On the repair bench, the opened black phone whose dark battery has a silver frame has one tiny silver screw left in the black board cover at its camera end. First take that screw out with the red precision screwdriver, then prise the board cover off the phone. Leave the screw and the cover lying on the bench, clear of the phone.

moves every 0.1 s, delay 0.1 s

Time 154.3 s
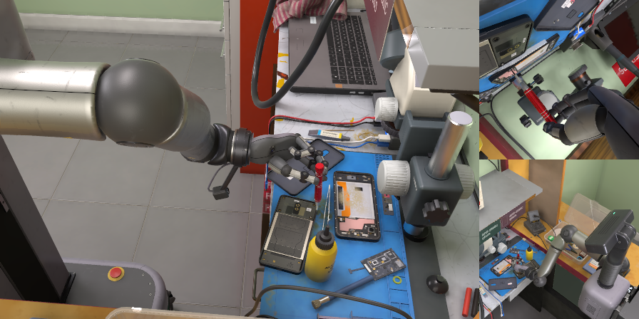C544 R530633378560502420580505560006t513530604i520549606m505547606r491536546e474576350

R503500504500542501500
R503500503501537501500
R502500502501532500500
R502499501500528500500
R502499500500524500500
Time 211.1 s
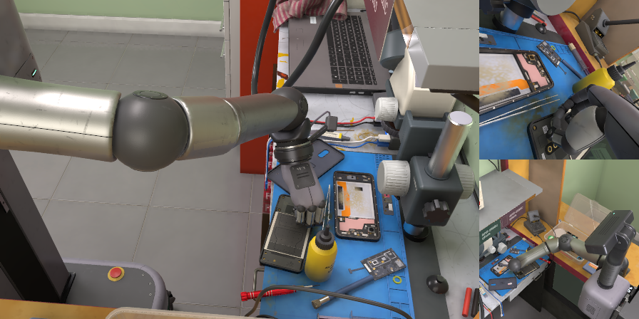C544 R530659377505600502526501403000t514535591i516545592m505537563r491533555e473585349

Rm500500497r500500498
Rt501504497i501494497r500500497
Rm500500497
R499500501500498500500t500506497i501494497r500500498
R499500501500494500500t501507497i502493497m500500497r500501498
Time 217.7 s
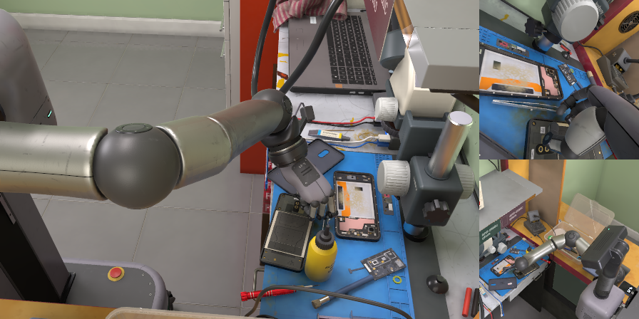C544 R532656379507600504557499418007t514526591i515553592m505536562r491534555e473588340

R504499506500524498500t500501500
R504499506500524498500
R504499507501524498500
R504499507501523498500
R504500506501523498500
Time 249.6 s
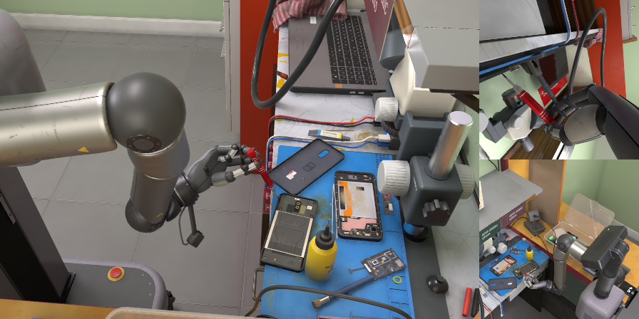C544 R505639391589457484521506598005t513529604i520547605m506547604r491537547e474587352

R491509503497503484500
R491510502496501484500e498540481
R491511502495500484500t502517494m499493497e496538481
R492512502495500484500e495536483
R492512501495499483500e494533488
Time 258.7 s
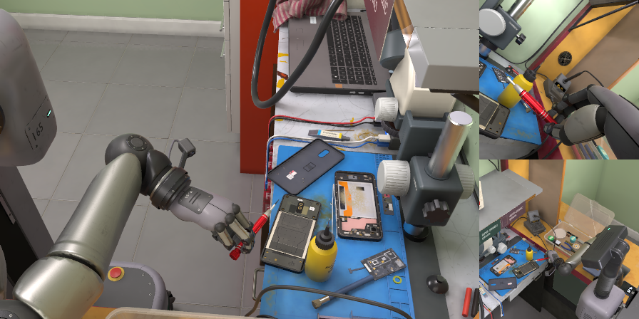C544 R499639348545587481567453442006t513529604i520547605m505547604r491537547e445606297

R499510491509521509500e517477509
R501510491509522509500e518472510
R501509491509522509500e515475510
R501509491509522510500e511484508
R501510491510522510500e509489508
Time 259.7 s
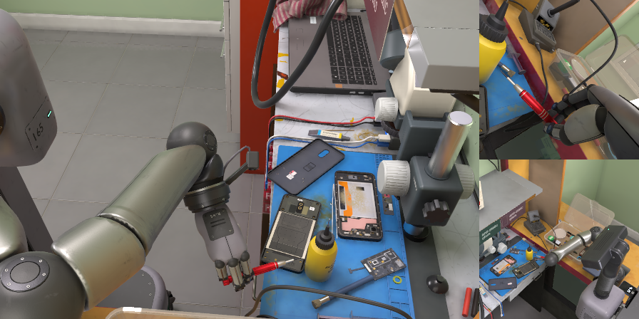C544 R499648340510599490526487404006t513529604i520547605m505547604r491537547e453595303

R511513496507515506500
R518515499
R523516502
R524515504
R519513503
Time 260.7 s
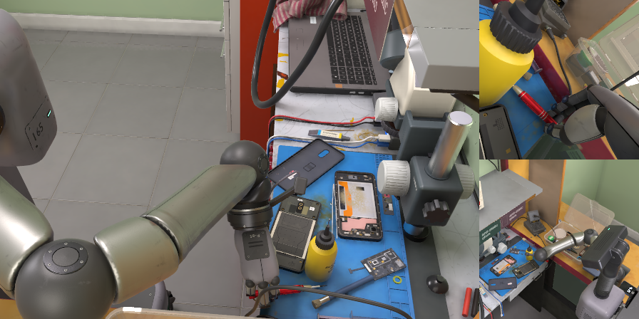C544 R509657340504600495514495401006t512529604i520547606m505548604r491537547e458598308

Rt501513495i498493497m500494497
Rt500504499i499498499m500498499
R499501501t500499500i500501500m500501500
Rt500498500i500502500m500502500
Rt500496500i500503500m500503500
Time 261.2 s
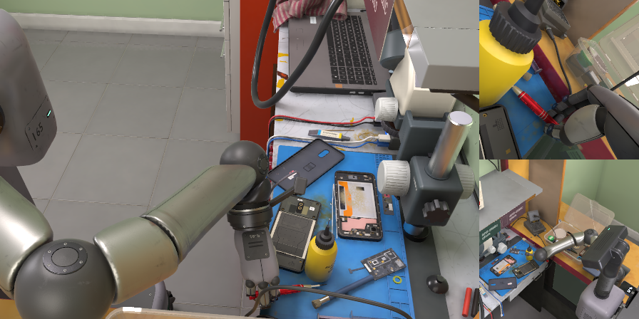C544 R509657340504600495514495401008t512529604i520549606m505550605r491537547e458598308

Rt500495500i500504500m500503500
Rt500492500i500509499m500506500r500499504
Rt501491501i500506499r500497505
Rt501490501i500503499m500502500r500498505
Rt501491501r500499504
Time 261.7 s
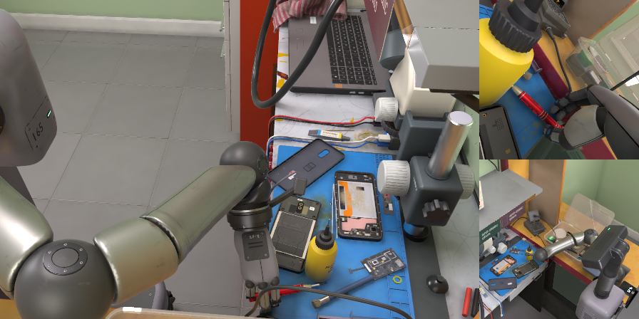C544 R509658340504600495514495401019t513525603i520557605m505556605r492534551e458599308

Rt500491501i500499500r500500504
hold
hold
R500494502t500493502e502493502
R499487502t500494502e501485500
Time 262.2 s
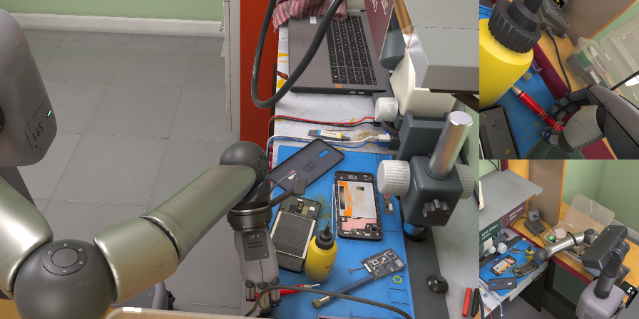C544 R509657340504600495514495401023t513520604i520556605m505555605r492534555e458598308

R494480503501499496500
R488477505502498492500t500505500e491476490
R482476507504497487500t500507499e486473486
R478476509505496484500e482472483
R475476509506495483500e478475481
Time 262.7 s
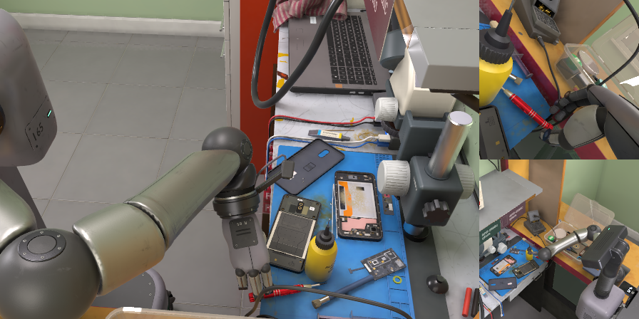C544 R505649342516599499516496401021t513522605i520556605m505555605r492534555e455589305

R474476510506495482500e479478484
R474477510506495482500
R476478510506496482500
R482484508504497487500
hold
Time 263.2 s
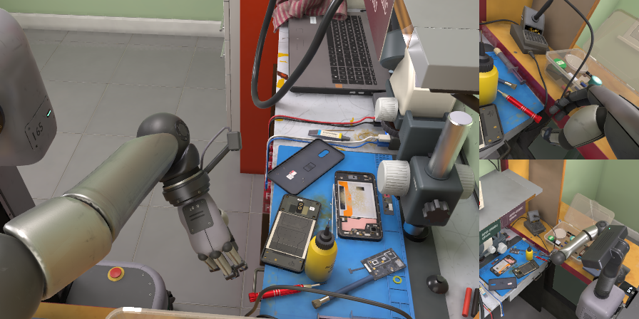C544 R496640345540591509522500403020t513522604i520556605m505555605r492534555e447583298

hold
hold
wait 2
Rt500497501i500505501m500497498
Rt500487502i498516502m499487488
Rt499476501i496525501m499481473
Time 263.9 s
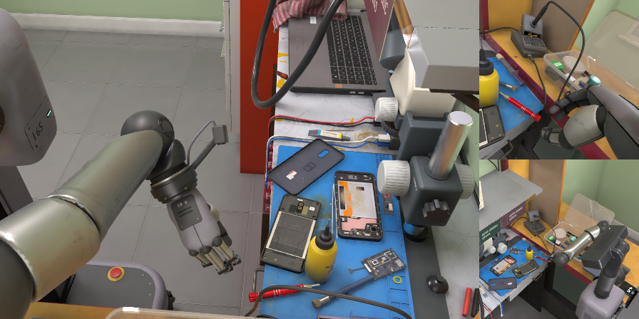C544 R495639346541591509523500403023t513521605i520559606m505553603r492534555e446583298

Rt500472498i494526498m500487468
Rt500479496i495518496m501495472
Rt500489497i496508497
Rm500500493
hold
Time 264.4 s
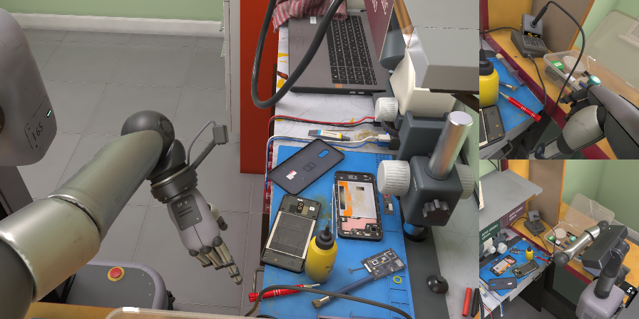C544 R496639346541591509523500403058t512491603i513586605m505537564r492534555e446583298

Rt501503501i500498501
R501499504497495500500t501509499i500492496m500500499
R503500508493488501500t500514495i500488491
R505500513490482501500t500514488i500489487
R506501515488479501500t500512488i501491489
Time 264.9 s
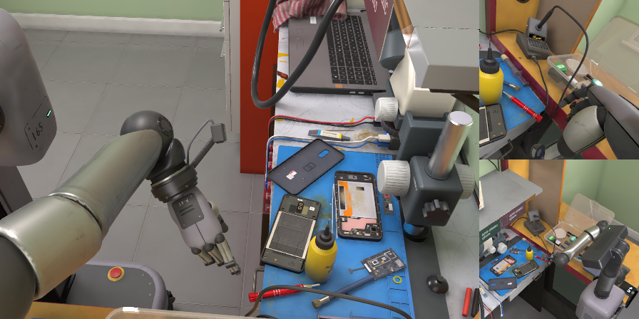C544 R496639348540591508532494406037t513504599i513572597m505537562r492534555e447582299

R506501516488478501500t500506495i500501500
R506501516488477501500i500498500m500500499r500500499
R506500516488477500500t500502498i500497498m501500500r500500501
R506500516487478500500t500500499i500498498r500499500
R506501516487478500500t500503498i500498499m500500498r500500498
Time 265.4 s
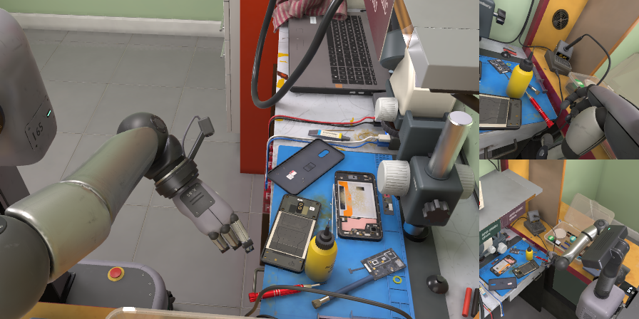C544 R499640354537593505560480422028t513511592i513567592m506537562r492534555e450579302

R506501516487478501500t500501499i500499499m499500500r500499500
R506501516487478501500t500498502r500500501e504496505
R506500516488478501500t500500499
R506500516488478501500m500500501
R506500516488477500500
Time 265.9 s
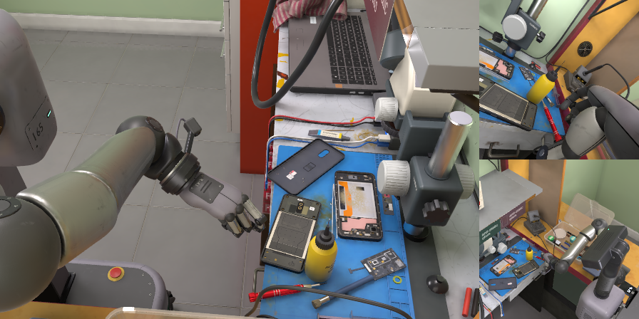C544 R501640360536593499580469449027t513512591i513566591m505537562r492534556e452577304

R506501516487477500500
R506501516487478500500
R506501515487478501500
R507501515488478501500
R508502514488478501500e500495502
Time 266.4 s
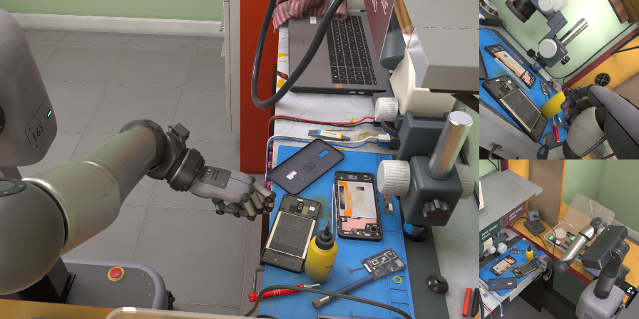C544 R504641365536593494591463482026t513512590i513566591m505537562r492534556e452574306

R508503514488478501500e500495501
R509503514487477500500e501495503
R510503513487477500500e501494504
R510503513488478501500e501493504
R511504512488478501500e501493505
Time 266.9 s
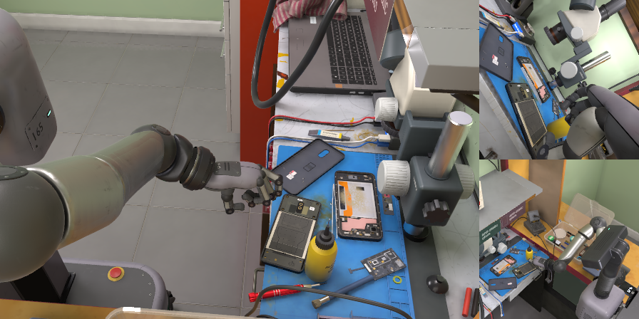C544 R508642370538592489592464518027t513512590i513566591m505537562r492534556e453572308

R511504512488478501500e502494507
R512505512487478500500
R512505512487478500500
R513505511488478501500
R513505511488477501500
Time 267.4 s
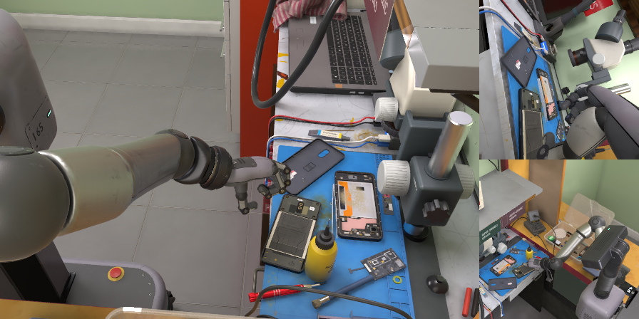C544 R513644375541590485581471551027t513512590i513566591m505537562r492534556e454569311

R513505510488477501500
R513505510487477501500
R514505510487478501500
R514506511487478500500
R514506511488478500500
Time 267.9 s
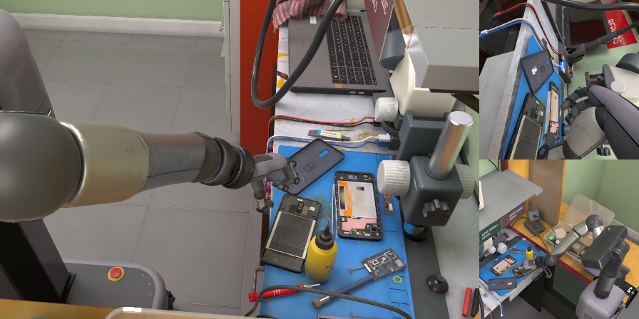C544 R519647379545588483561484578027t513512590i513566591m505537562r492534556e456564318

R513506510488478500500
R513506510488478501500
R513507509489481501500
R512509508491484501500
R512512504494490500500
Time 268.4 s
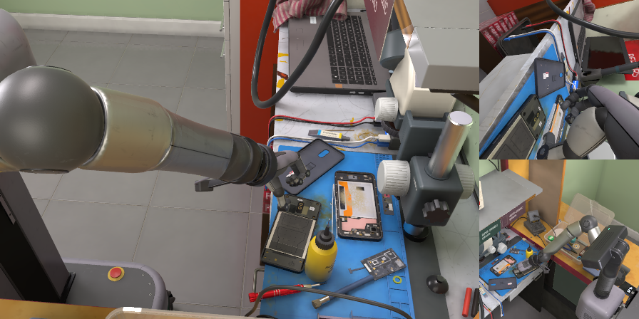C544 R524650382549585483536498593027t513512590i513566591m505537562r492534556e460561327

R512514502
R509512501499498500500
hold
hold
hold
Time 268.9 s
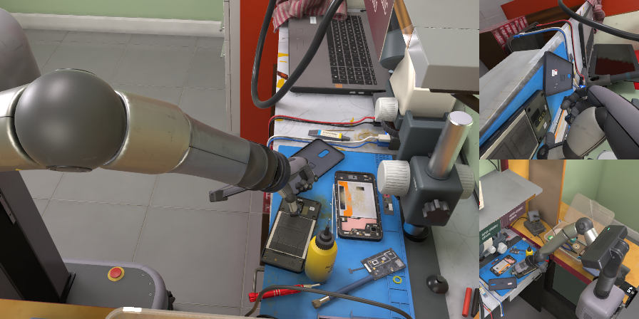C544 R528654383550585483532500595027t513512590i513566591m505537562r492534556e463564329

hold
R499505500
R499510500
R499512500500499500500
R500511500
R500508500
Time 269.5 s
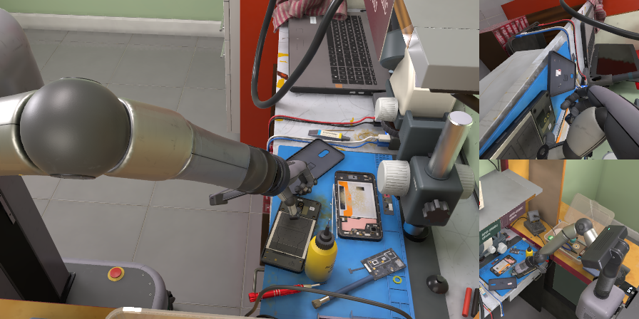C544 R528657383550585483532500595027t513512590i513566591m505537562r492534556e464567328

R499507500
hold
hold
Rt502500500
hold
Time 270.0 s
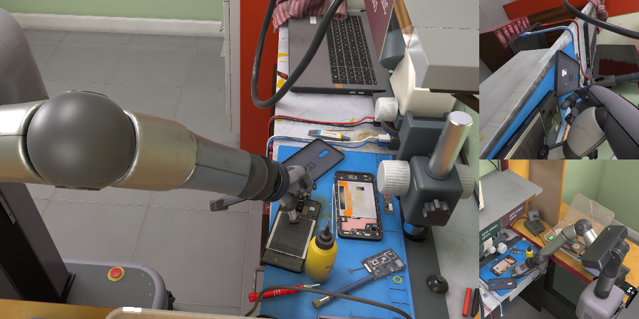C544 R528659382550585483531500595026t513513590i513566591m505537562r492534556e464569327

hold
Rt501504500i501495500
hold
Ri501495500
Ri500500499
Rt500498500i500499499
Rt500501500i500496499m500500499r500500499
Rt500501500i500495499m500500497r500500497
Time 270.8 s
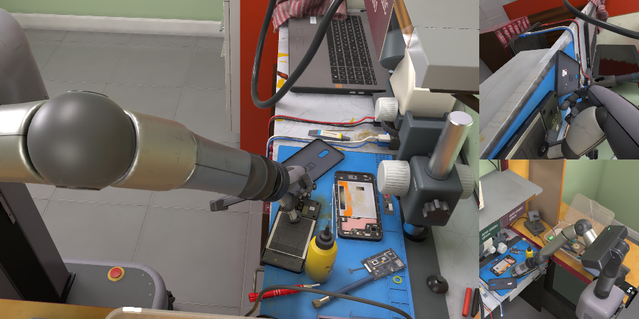C544 R528659383550585484531500595022t513515590i513564591m505537562r492534555e464569328

Ri501495499
Rt501502500i501495499m500500497
Rm501500497r500500498
Rr500500498
Rm500500497r500500498
hold
Rm500500498r500501498
hold
R500499500
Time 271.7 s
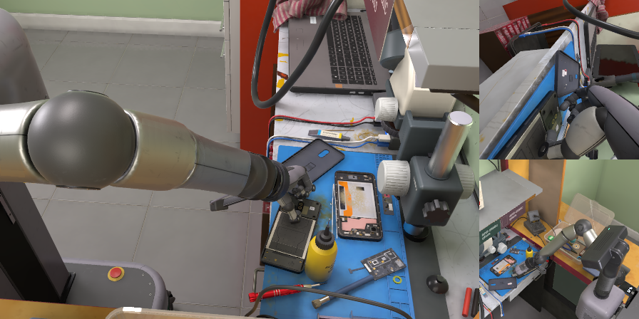C544 R528659383550585483531500595022t513516590i514564592m506537555r492535549e464569328

R500498500
R500497500m500501499r500501499
R500496500
R499495501
R499494501t500504499i501494498
Ri501494499
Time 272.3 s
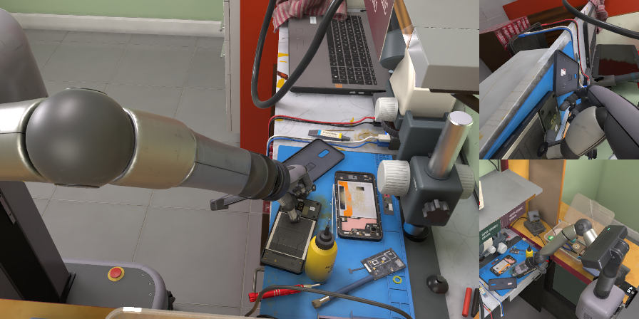C544 R528658382550585484531500595023t514515591i514563592m506538554r491536548e464568328

hold
hold
hold
hold
R499500501t499504499
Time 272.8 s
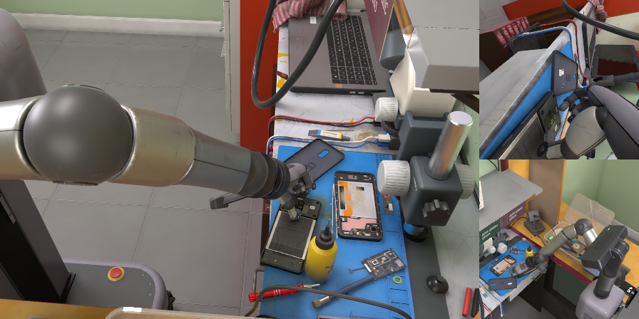C544 R528657382550585484531500595022t514515591i514563592m506538554r491536548e464568328

R499502501
R499503501
R500503501
R500503501
hold
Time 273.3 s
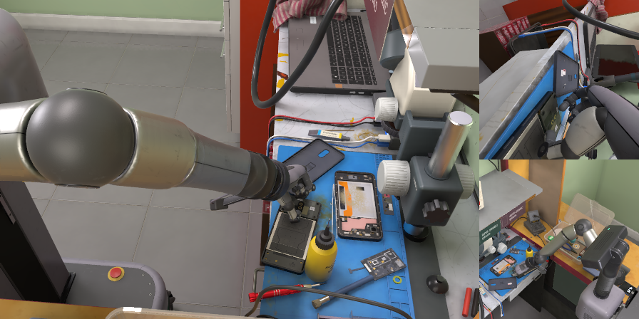C544 R528659383550585484531500595022t513515591i514562592m506538554r491536548e464569328

Rt500504499
hold
hold
hold
R499500500
R499499500
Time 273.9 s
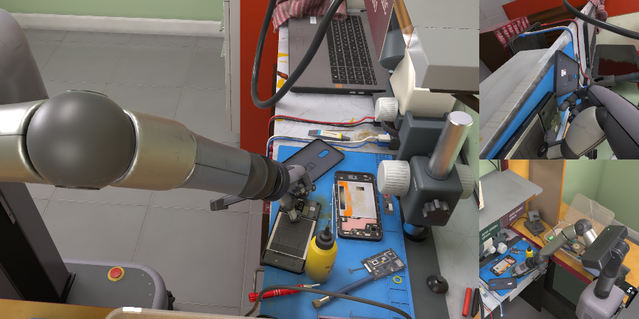C544 R528659383551585484531500595022t513515591i514562592m506538554r491536548e464569328

R499498500
R499497500
R499495501
R500495501t500505499i500494498
R500496501t500503499i500496499
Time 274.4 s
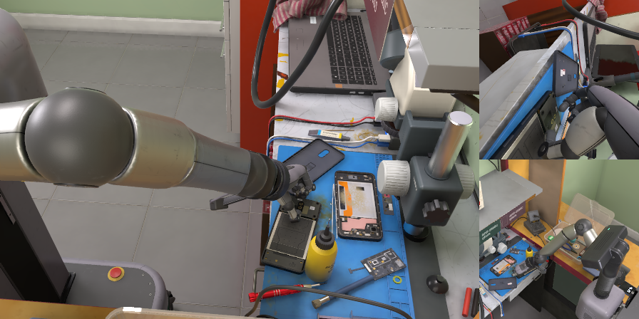C544 R528658382550585484531500595021t513516591i514561592m506538554r491536548e464568328

Ri500497499m500499502r500500501
Rr500499502
hold
Rm500500501
hold
R500496501
R500489502
R505486506
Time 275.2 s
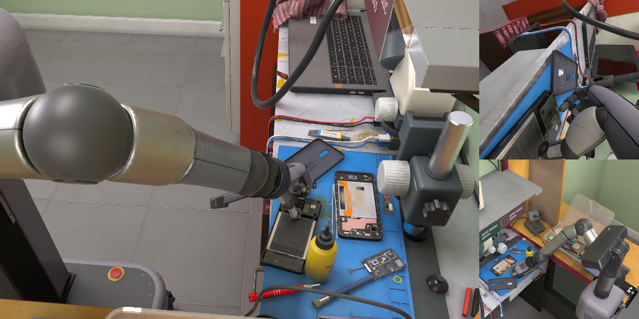C544 R528657382550585484531500595020t513516591i514561592m505537556r492535550e463567328

R512487513499500499500
R521492520499500498500
R528497527
R532500531499500498500
R535501532499500497500
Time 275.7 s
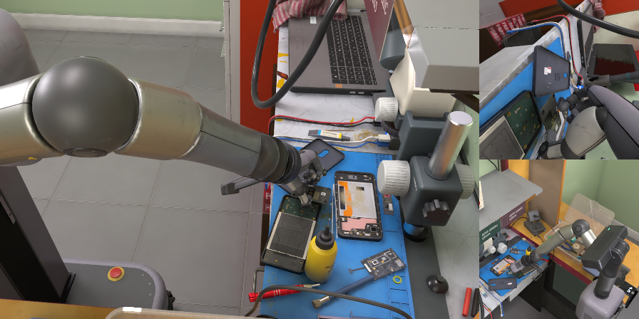C544 R535653389551584483531500595020t513516591i514561592m505537556r492535550e466566339

R535501533499500497500
R535502533499500497500
R535502534499500497500
R535501534499500496500
R534502533
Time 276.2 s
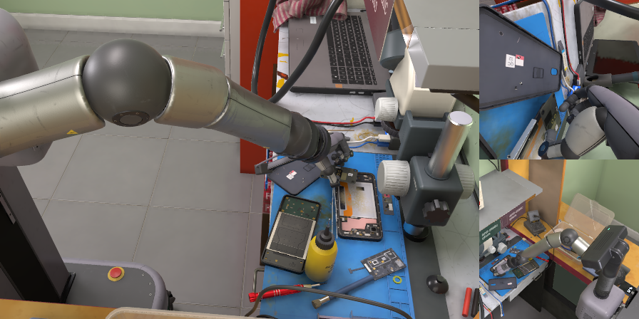C544 R550655402554582481531501595020t513516591i514561592m505537556r492535550e470573358

R532502531500500497500i501495498
R527504526500500497500t500503499
R520507518i501494498m500500499r500501499
R513510511t500504499
R508511505t500503499i501495498
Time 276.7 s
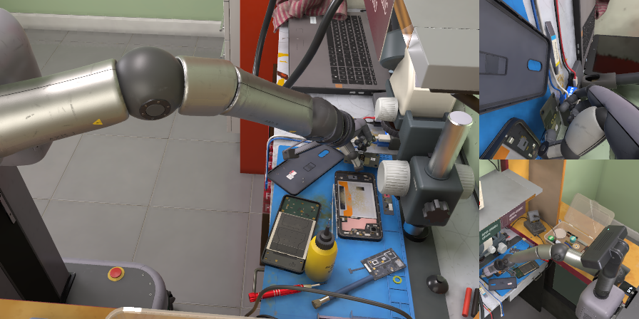C544 R561657412557580481531500595020t513516591i514561592m505537556r491535550e471586371

R504509503t500502499i501496499
R502507501m500500501r500499501
R500505501
hold
hold
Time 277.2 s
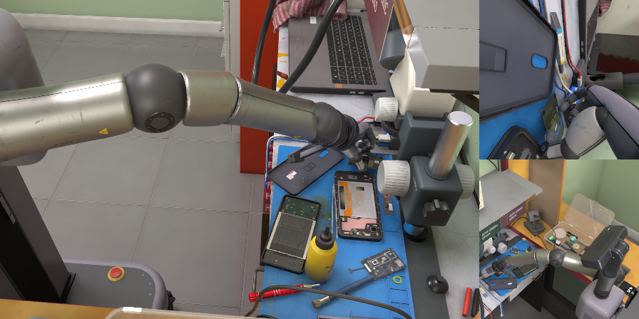C544 R563660413557580481531500595020t513516591i514561592m505537556r492535550e471591372

hold
Rt501503499
R499501500t500502499
Rt500501500i500499500
Rt500499500i500501500
Rt500497500i500502500
R500500500t500496500i500504500
Rt499495500i500505500
Rt499495501i499504500m500500503r500499502
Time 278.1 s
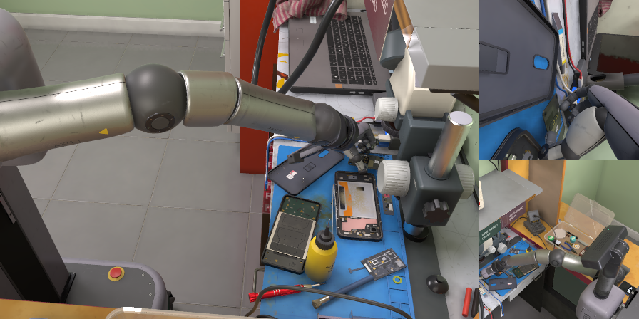C544 R563660413557580481531500595025t512513590i514565592m505537557r492535550e471591372

Rm500500504r500499504
Rt501497500m500500504
Rt502497500m500500503r500500503
Rt503498499
hold
Rt503499499
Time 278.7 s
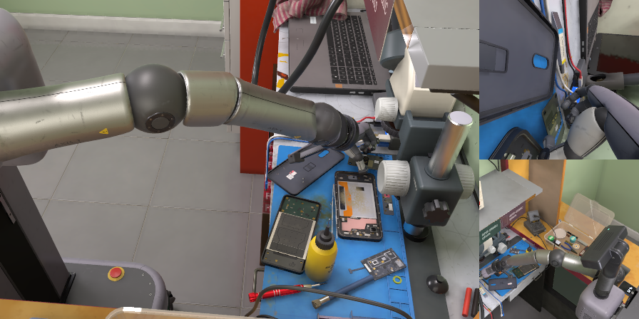C544 R563660413557580481531500595029t512510591i513567592m505537562r492534555e471591372

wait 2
R497493500
R494486500t503499500
R486479496
R477474492500500499500t500501500
R467471487499500498500t498501500
